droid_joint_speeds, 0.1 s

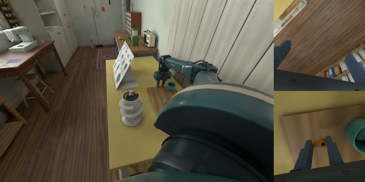R joints 51 75 -57 47 -94 75 6, 390 -701 861, 6 -5 -100, -59 -81 0, 27. L joints 156 8 -130 64 -24 105 -140, 409 81 1344, 0 0 -100, 0 100 0, 110. Torso joints 403. Base. Head -50 38. Camera 85 -66 1344, 51 -60 -62, -76 -64 0

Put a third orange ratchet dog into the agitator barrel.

[-0.02, 0.04, 0.00, 0.08, 0.01, 0.00, 0.05, 0.80, -0.01, 0.00, 0.00, -0.01, 0.00, 0.00, 0.00, 0.00, 0.000, 0.000, 0.000, 0.00, 0.00, 0.00]
